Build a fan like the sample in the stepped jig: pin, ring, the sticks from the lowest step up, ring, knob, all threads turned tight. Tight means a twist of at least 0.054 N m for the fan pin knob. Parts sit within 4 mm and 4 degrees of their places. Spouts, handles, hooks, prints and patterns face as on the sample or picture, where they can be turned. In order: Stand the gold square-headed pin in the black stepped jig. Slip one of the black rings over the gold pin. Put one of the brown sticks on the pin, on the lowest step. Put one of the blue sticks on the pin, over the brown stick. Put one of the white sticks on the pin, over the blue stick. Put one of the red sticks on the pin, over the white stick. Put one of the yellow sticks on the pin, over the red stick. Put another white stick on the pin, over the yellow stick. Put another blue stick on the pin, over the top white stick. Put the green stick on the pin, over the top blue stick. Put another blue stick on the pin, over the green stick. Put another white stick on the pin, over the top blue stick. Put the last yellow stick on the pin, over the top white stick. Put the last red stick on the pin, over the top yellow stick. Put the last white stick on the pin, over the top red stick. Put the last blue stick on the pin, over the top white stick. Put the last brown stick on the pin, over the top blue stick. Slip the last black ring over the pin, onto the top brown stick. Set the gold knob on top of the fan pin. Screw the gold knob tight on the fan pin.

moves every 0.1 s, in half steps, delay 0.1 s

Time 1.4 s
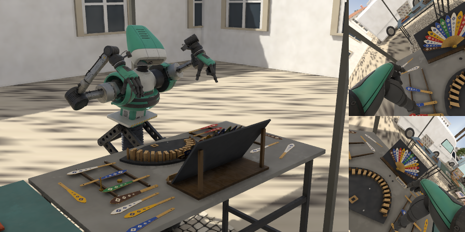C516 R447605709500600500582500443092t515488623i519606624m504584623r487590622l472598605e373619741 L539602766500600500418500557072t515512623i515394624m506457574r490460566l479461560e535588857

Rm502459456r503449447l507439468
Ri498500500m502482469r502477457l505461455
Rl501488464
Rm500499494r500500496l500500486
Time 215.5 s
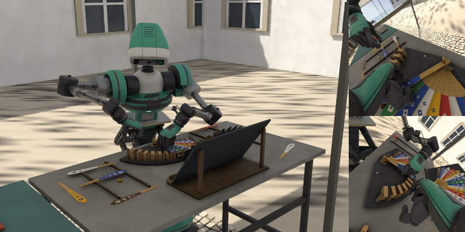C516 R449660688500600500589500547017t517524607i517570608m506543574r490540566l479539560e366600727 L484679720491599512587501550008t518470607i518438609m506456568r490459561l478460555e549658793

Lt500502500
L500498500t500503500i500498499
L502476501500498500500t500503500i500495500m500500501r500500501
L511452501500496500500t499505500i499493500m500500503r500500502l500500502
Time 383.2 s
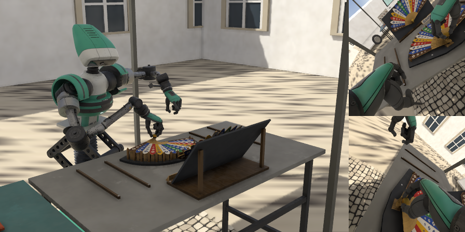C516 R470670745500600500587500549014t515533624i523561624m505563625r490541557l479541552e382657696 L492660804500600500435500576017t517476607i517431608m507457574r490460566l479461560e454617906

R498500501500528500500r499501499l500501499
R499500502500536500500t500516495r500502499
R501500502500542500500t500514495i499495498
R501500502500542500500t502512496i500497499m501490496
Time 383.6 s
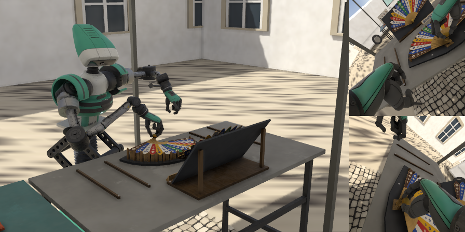C516 R469670745500600500596500527014t513533624i523560624m505563625r490543556l478542551e382658697 L492660804500600500435500576017t517476607i517431608m507457574r490460566l479461560e454617906

R500500500500542500500t503510497i500498499m501491497
R500500500498540501500t504511497i500499500
R500500500498534501500t505513496m499490496
R500500500500524500500i499498499
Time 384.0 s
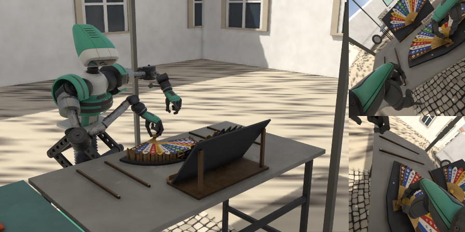C516 R470670745500600500600500499014t512532624i523560624m507564626r490543556l478542551e384660699 L492660804500600500435500576017t517476607i517431608m507457574r490460566l479461560e454617906

R498500501500512500500
Ri500499500
Rt505513496i500498500m499489495
R500500500t506515495i500497499m499488494
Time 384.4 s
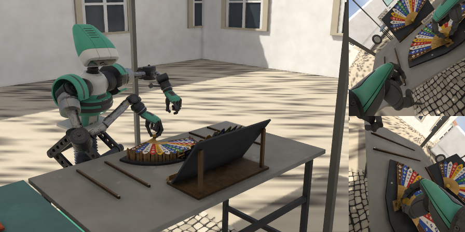C516 R470670745501600500600499494014t513533624i523559624m507564625r490543556l478542551e384660700 L492660804500600500435500576017t517476607i517431608m507457574r490460566l479461560e454617906

Rt506514496m499488495
R500500500500494500500i499498499
R498502501500488500500t505515495
R498502501500490500500
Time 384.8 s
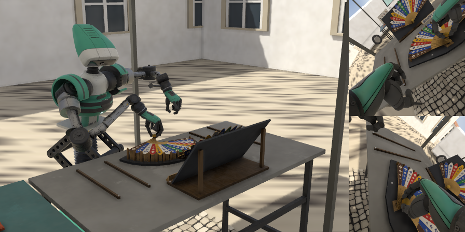C516 R470671745500600500600500499014t515533624i523559624m507563625r490543556l478542551e384660700 L492660804500600500435500576017t517476607i517431608m507457574r490460566l479461560e454617906

Rt504516495i500497499m499488495
Rt504517494i500496499
Rm499487495
Rt503513496i499497499m499490496
Rt501504499i500499500m500497499
R500500500t500499500i500501500m500501500
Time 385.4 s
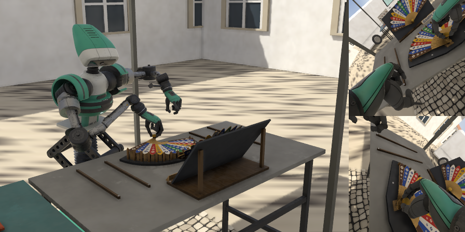C516 R469671745501600500600499500014t515533624i523559624m507563625r490543556l478542551e384660699 L492660804500600500435500576017t517476607i517431608m507457574r490460566l479461560e454617906

Rt500499500i500502500m500501500
Rt500498500i500502500m500502500
Rt500498500i500503500m500502500
Rt500493500i500506500m500506500r500499501l500499501
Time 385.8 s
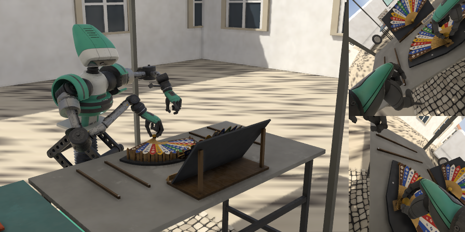C516 R469671745500600500600500500018t515530624i523562624m507566625r490543556l478542551e384660699 L492660804500600500435500576017t517476607i517431608m507457574r490460566l479461560e454617906

Rt500490500i500511501m500509500r500499502
Rt500491500m500507500r500498506l501498505
Ri500506501r500499504l501499504
Ri500503500
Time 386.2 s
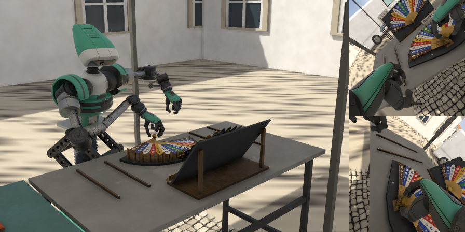C516 R469671745500600500600500500037t515521624i523572625m507574625r490541560l479540554e384660699 L492660804500600500435500576017t517476607i517431608m507457574r490460566l479461560e454617906

Rm499500500r500498503l501498503
Rr500498503
Rr500499503l500499502
Rl500500501
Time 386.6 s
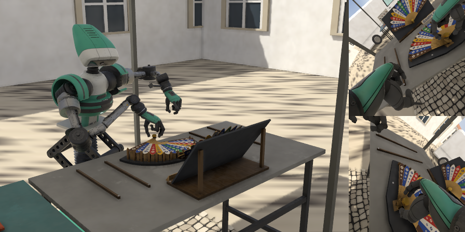C516 R470671745500600500600500500040t515520624i524574625m506574625r490539564l479538558e384660699 L492660804500600500435500576017t517476607i517431608m507457574r490460566l479461560e454617906

Rr500501501l500501501
R500496500r500501501
R500480500r500501501l500501501
R495460497500498500500r500500501
R480442481500496500500
R460436459500494500500
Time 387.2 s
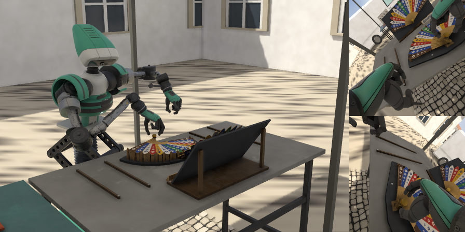C516 R469665745500600500600500501040t515520624i524574625m506574625r490540566l479539559e385658698 L492660804500600500435500576017t517476607i517431608m507457574r490460566l479461560e454617906

R440446438501490502500
R425464423501486502500
R419474416500486500500
R420478418500486500500
